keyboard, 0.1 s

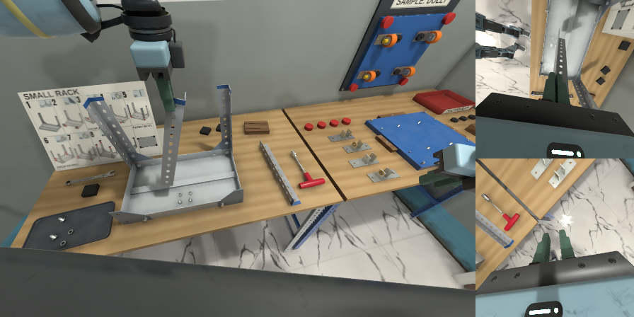R 450 337 227, 12 94 32, 94 0 -34, 19. L -145 204 333, -5 100 -3, -16 2 99, 2. Base. Head 5 49. Camera 575, 0 75 66, 100 0 0

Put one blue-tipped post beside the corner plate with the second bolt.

L> d14 r1 s15 l1 x2
